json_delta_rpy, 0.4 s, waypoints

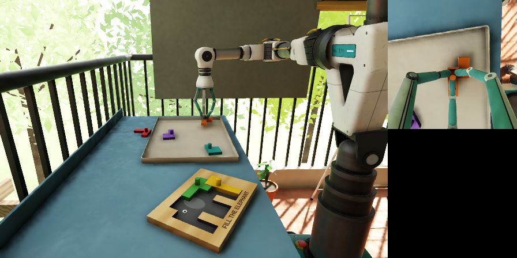R 476 -462 51, 0 0 -100, -83 56 0, 9, tips 0 -9 199, 10 6 199, -10 6 199. Base. Camera 465 691 386, 5 -94 -33, -100 -5 0

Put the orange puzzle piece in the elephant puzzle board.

{"arm": {"position": {"x": 0.2, "y": -0.6, "z": 25.7}, "grip": 0.00, "thumb": {"thumb_x": 0.0, "thumb_y": 9.0, "thumb_z": -3.0}, "index": {"index_x": -13.4, "index_y": -7.8, "index_z": -5.7}, "middle": {"middle_x": 13.3, "middle_y": -7.7, "middle_z": -5.6}}}
